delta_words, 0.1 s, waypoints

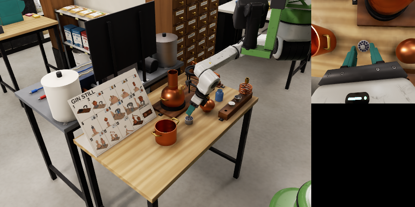R 152 833 1157, -35 92 20, 50 0 87, 40. Base. Camera 921, -2 56 83, 100 4 0

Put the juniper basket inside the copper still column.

R left 6 down 14 away 4 tipaway 0 close 8 B501500500
